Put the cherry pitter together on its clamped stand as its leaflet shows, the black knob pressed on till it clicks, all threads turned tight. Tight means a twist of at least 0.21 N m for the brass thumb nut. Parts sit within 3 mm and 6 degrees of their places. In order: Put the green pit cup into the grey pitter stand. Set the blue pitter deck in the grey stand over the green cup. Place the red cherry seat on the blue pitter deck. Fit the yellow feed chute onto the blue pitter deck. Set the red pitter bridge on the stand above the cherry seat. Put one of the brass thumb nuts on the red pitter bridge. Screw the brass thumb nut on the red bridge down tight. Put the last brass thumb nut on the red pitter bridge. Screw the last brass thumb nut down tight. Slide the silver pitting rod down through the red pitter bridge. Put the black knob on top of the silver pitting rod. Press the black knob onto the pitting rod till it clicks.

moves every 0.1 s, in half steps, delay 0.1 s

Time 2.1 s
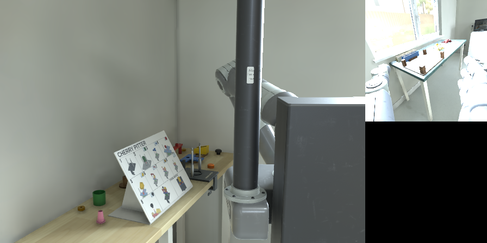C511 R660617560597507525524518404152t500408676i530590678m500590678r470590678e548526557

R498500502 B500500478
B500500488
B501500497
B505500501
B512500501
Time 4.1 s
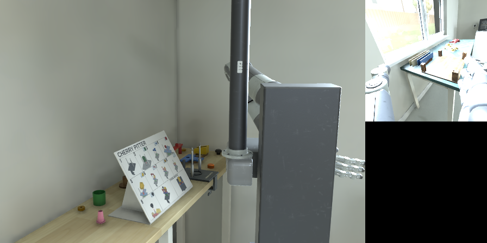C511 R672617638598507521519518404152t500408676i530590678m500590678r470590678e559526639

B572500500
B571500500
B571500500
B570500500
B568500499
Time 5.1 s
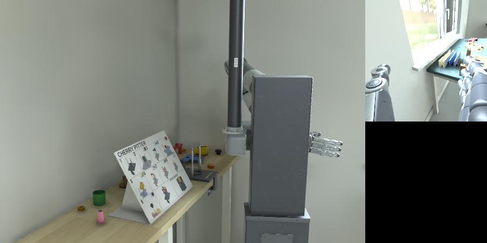C511 R679617712598507521519518403152t500408676i530590678m500590678r470590678e566525714

B548500500
B544500500
B539500500
B533500500
B528500500
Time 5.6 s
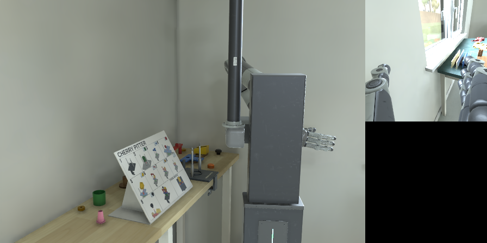C511 R681617736598507521519518403152t500408676i530590678m500590678r470590678e569525737

B523500500
B517500500
B511500500
hold
B500500505
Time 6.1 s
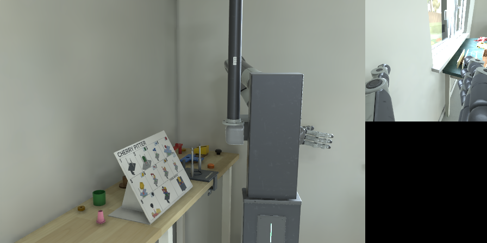C511 R682617744598507521519518403152t500408676i530590678m500590678r470590678e569525746

B499500517
B500500532
R496500502 B500500545
R496500502 B500500555
B500500563
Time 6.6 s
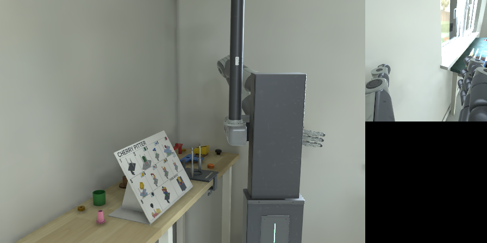C511 R667617755594507534532518407152t500408676i530590678m500590678r470590678e555525741

B500500568
B500500571
B500500571
R500500500 B500500568
B500500561
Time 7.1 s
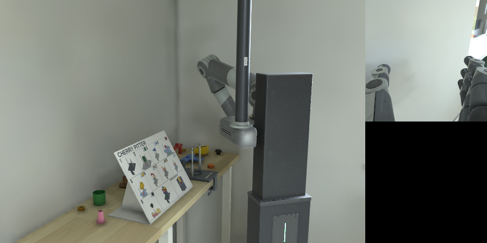C511 R634617770582507558556518419152t500408676i530590678m500590678r470590678e530525727

B500500553
B500500542
B500500529
R503500499 B500500515
R504500500
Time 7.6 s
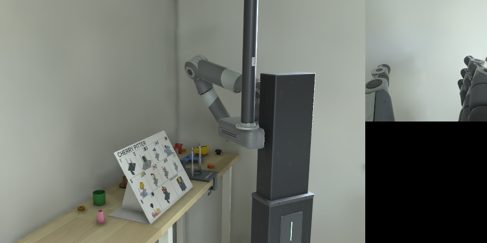C511 R615617774573507569567518428152t500408676i530590678m500590678r470590678e518525717

hold
hold
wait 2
Ri500506497r500506497
Ri500517492r500517492
Ri500522488r500522488
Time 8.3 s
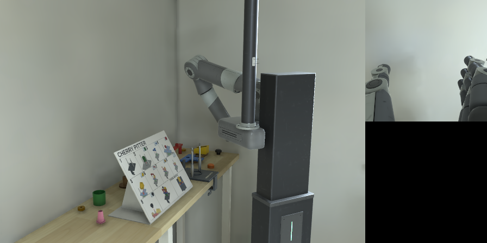C511 R615617775572507569567518428152t500408676i530593677m500590678r470593677e518526717

Ri500522487r500522487
Ri500518488r500518488
Ri500514489r500514489
hold
hold
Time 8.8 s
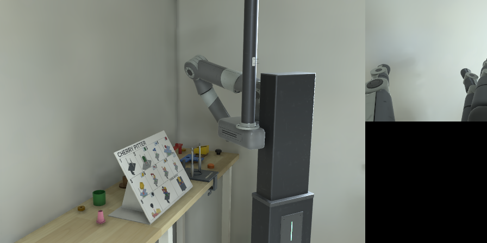C511 R615617775573507569567518428152t500407676i530622660m500590678r470622660e518526717

R490496497495500504500t500504500i500503497m500496500r500503497
R479492492490498508500t500512500m500488500
R466488487486498515500
R455484482481498521500t500510499m500490499
R445480479475498527500t500508499m500490499e533376441
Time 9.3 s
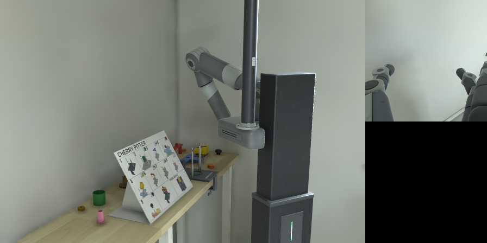C511 R608615772570522568566517427135t500419676i530621660m500577678r470621660e522509712

R438478475473498530500t500507500m500489500e534376420
R435476475473498530500t500507500m500488500e538386413
R435478475473498530500t500507500m500487500e553394422
R435480475473498530500t500507500m500488500e576400436
R435480475473498530500t500508500m500488500
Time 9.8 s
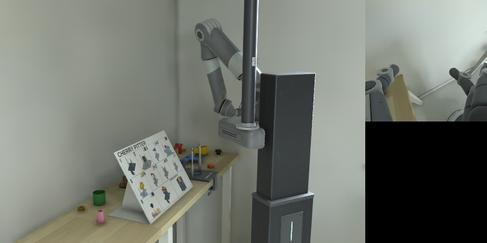C511 R590609764557558559563516424107t500429676i530621660m500559678r470621660e536478690

R435478473473500530500t500508499m500488500
R429478471473500530500t500509500m500495500e606434459
R425478469474500531500t500509500m500495500e611446473
R428476469474502531500t500510500m500497500e601460479
R426476468475504530500t500510500e577472476
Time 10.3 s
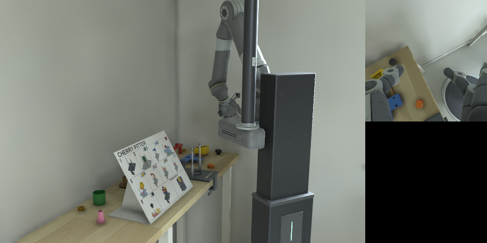C511 R569604755536584542559515420085t500441676i530621660m500549678r470621660e563461680

R417476460475504530500t500510500m500498500e554480472
R410474456477504531500t500499500m500495500
R407474449478508529500t500501500m500499500
R401474443478510529500t500502500m500498500
R398474441479512527500t500508499i500501499m500492499r500501499
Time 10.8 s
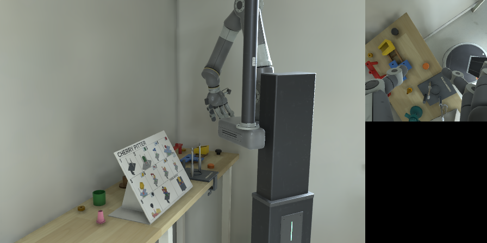C511 R543597742513597523550514414075t500447676i530621660m500545678r470621660e573457672

R396474440480514525500t500504500i500504497m500501500r500504497
R395474438483518525500i500505496m500503500r500505496
R396476436487520522500i500504496r500504496
R395476438488522521500
R395476438488524521500i500501499r500501499
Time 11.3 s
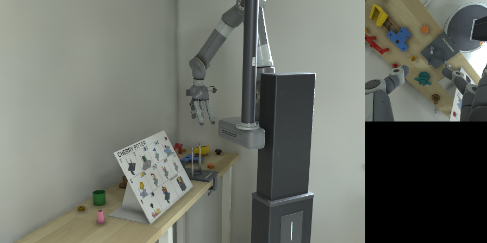C511 R514589725494599510531512406072t500451676i530622659m500546678r470622659e574456667

R395476438490526520500
R395478435492528516500i500505496r500505496
R394482432494530515500
R394488432494532515500i500502498r500502498
R397496431495532513500
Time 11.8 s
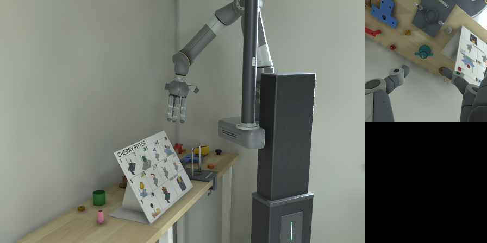C511 R484583707481598508503509400073t500451676i530625656m500547678r470625656e569457666

R398500430497532512500
R398510425498530508500
R399520423497530505500
R402532423498530503500e415528487
R407538421497526501500e409536476
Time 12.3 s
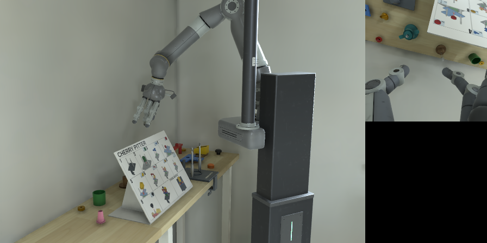C511 R456586687478597513473507404073t500451676i530625657m500547678r470625657e551462665

R414546418497524498500
R419554417495524497500
R424560417496522495500
R429562416494518494500
R434566416492516493500
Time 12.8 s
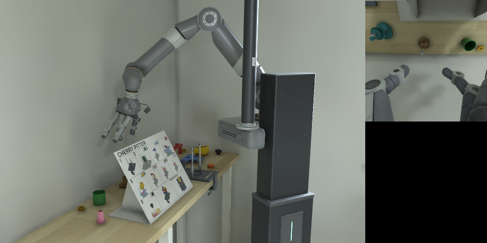C511 R433601663485598513453505412073t500451676i530625657m500547678r470625657e525477657

R439570415491514492500
R445572413492512490500
R450574412492510490500
R453576414489508491500
R459580417488506493500
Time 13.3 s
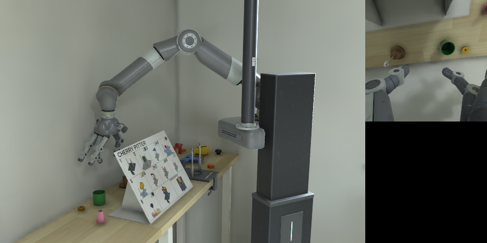C511 R418621639496600506443503418073t500451676i530625657m500547678r470625657e504501649

R470580433490504494500
R480576451493504496500
R490560473494502499500
R498544492
R501524503
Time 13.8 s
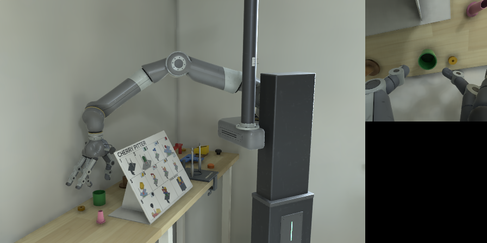C511 R413639627501600500441501419073t500451676i530625657m500547678r470625657e496520645

hold
hold
hold
hold
R502514497
R501528494
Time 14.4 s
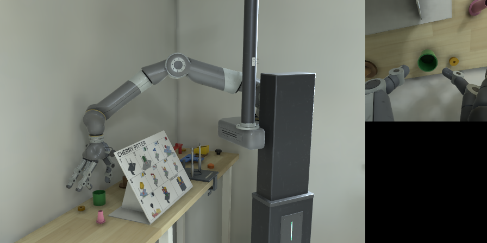C511 R413640627500600500441500419073t500451676i530625657m500547678r470625657e496521645

R502536492
R500538496
R501534498
R503526499
R503514499
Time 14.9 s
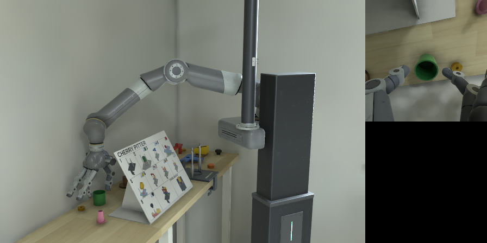C511 R413650625500600500441500419073t500451676i530625657m500547678r470625657e494527644

hold
hold
hold
hold
Rt500508500m500492500
Rt500512500m500488500
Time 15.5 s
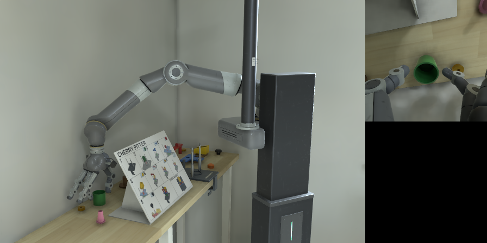C511 R413651625500600500441500419071t500452676i530625657m500546678r470625657e494527644

Rt500512500m500488500
Rt500512500m500489500
Rt500504499i500498501m500495499r500498501
Rt500506498i500494505m500489497r500494505
Rt500510497i500493506m500482495r500493506
Rt500511497i500492506r500492506
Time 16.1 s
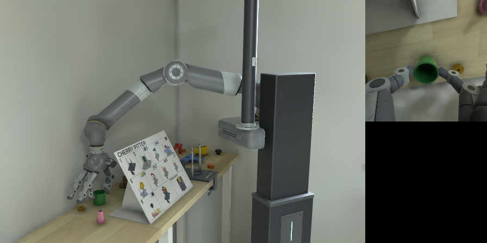C511 R413651625500600500441500419050t500462676i530622659m500535678r470621659e494527644

Rt500512497i500492506m500482495r500492506
Ri500492506m500482496r500492506
Ri500492505r500492505
Ri500492505r500492505
Ri500492505r500492505
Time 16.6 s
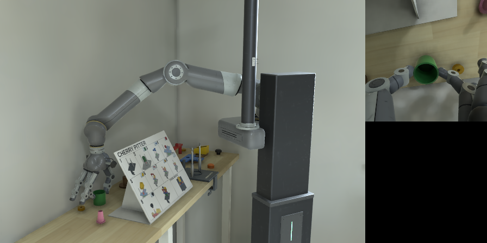C511 R413651625500600500441500419049t500463675i530609668m500535678r470609668e494527644

R500488500i500492505r500492505
R500470500i500492505r500492505
R506446506500504500500i500492504r500492504
R516424516500512500500
R528406528500520500500
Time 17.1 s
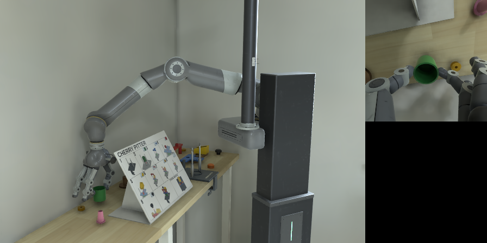C511 R414643626500600500439500421049t500463675i530598675m500535678r470598675e497518645

R540396538500530500500i500498501r500498501e545400511
R547394547500536500500e552400510
R550396553499540497500
R551400559499546497500
R553404564501550498500
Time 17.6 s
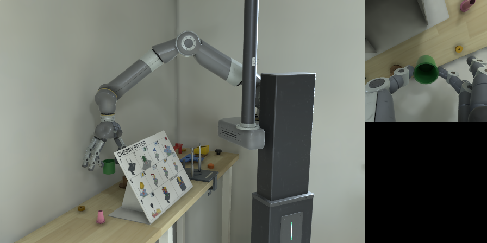C511 R426614638499600500417499444049t500463675i530595676m500535678r470595676e512491650

R554410569501554498500
R555416575499562497500
R553428583499568497500
R549440585499570497500
R549454583499570497500
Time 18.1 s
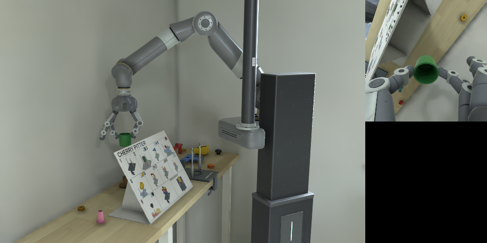C511 R440591659499600500400499499049t500463675i530595676m500534678r470595676e529474654

R546466579499572497500
R544474578501572498500
R543480577501572498500
R545486573501570498500
R549490571501570498500e518488501
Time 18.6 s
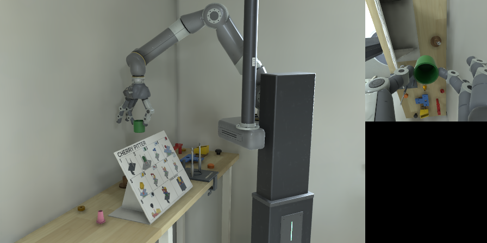C511 R453583681499600500423500564049t500463675i530595676m500534678r470595676e538468657

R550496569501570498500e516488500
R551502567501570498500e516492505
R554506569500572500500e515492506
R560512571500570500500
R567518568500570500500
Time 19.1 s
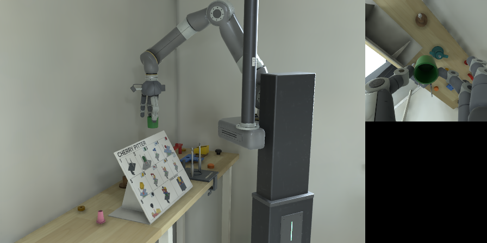C511 R468583701500600500483500598049t500463675i530595676m500535678r470595676e543465659

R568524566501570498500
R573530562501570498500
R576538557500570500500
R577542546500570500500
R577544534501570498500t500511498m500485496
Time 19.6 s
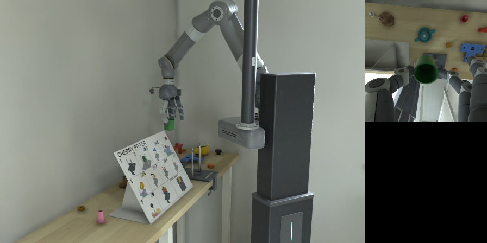C511 R488592718500600499550501587032t500468674i530595676m500524675r470595676e544465662

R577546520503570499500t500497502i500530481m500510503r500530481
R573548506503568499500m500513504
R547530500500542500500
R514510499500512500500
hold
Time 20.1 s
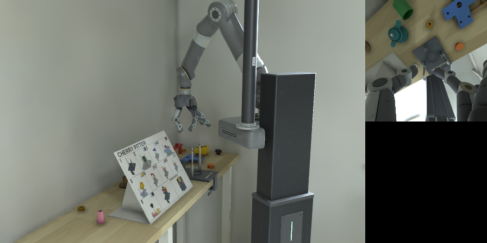C511 R505603721500600499587501549038t500469675i530623658m500529678r470623658e544465662

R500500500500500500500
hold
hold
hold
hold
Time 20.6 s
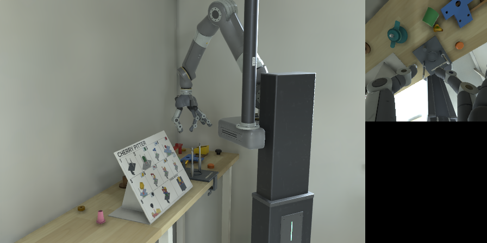C511 R505603722500600499587501549039t500468675i530624657m500530678r470624657e544465662

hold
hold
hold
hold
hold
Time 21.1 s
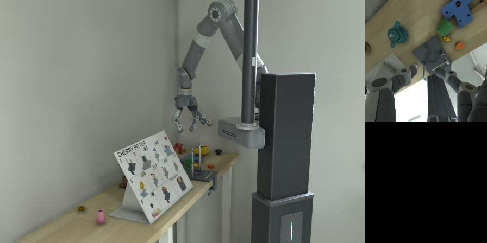C511 R505603721500600499587500549039t500468676i530624657m500530678r470624657e544465662

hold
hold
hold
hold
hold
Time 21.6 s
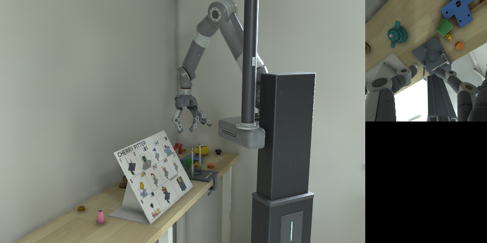C511 R505603721500600499587500549039t500468676i530624657m500530678r470624657e544465662

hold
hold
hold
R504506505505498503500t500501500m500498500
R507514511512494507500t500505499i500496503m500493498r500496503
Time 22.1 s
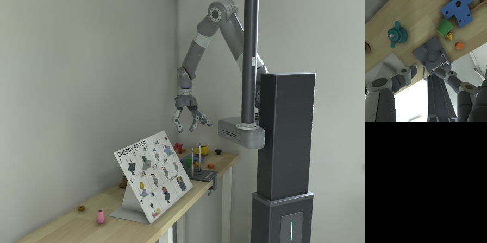C511 R505603722499600501587500550039t500468675i530624657m500530678r470624657e544465662

R510524518519490511500t500501500i500501500m500498500r500501500
R513530524523488516500t500505499i500497502m500493499r500497502
R514532527520488514500t500499501i500503498m500502502r500503498
R514532532513488510500m500502501e497506528
R511532532509486508500e492510537
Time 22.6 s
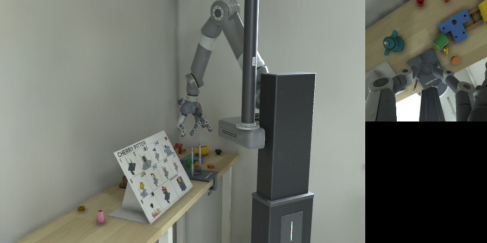C511 R508611729487598516581501559033t500470676i530625657m500526678r470625657e546464667

R511534532509486508500m500502500e501508549
R515532530508488507500e509508559
R517532531505488503500e513510564
R514532532503486502500e516514568
R514534532501486503500e521516571
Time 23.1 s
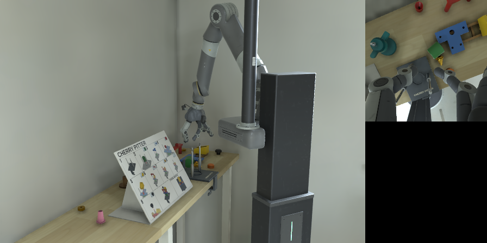C511 R511621738480596520572501569035t500470676i530625657m500528678r470625657e547468683

R515534530501486503500e526518574
R519536530501482503500e533520578
R524538533500476500500e538526581
R528542535498472499500e536532580
R530546532498470499500
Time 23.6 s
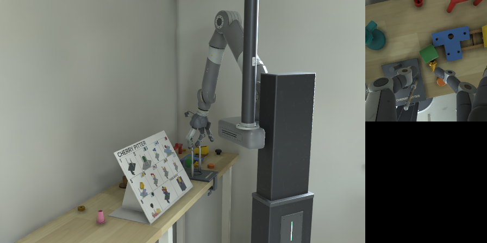C511 R517632747477596515557501582035t500470676i530625657m500528678r470625657e555475704

R530556520498474499500
R527562509498480499500
R515552502498488499500
R504536500
R498516499
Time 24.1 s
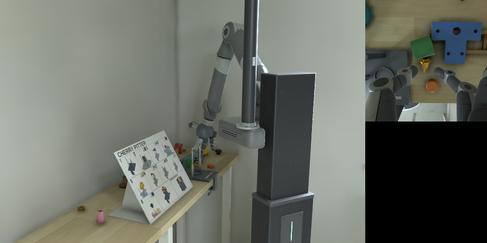C511 R522646749476597509543502591035t500470676i530625657m500528678r470625657e565486723

hold
hold
hold
R498512499
R499526497
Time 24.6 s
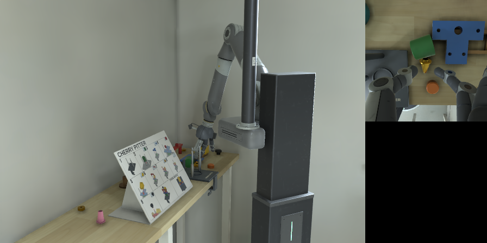C511 R522648749476597510543502590035t500470676i530625657m500528678r470625657e567488725

R499534497
R498536499
R496532500
R495526501
R496522500
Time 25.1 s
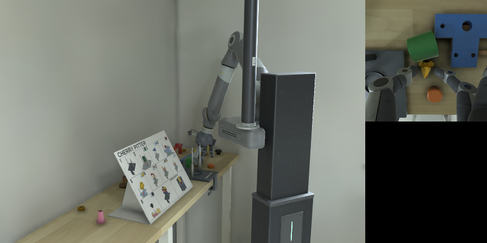C511 R521657749476597510543502590035t500470676i530625657m500528678r470625657e573498734

R497518501
R499510502
hold
hold
Rt500504501i500502498m500497501r500502498
hold
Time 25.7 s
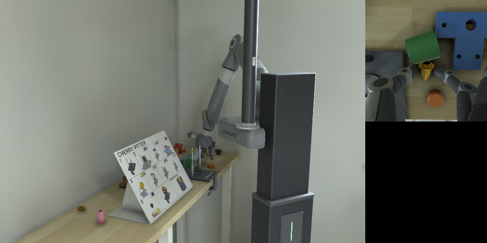C511 R521659749476597510543502590035t500469676i530625657m500528678r470625657e574500735

hold
Ri500502498m500498500r500502498
hold
Rt500502500m500499500
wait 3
R499504502
R499500502
hold
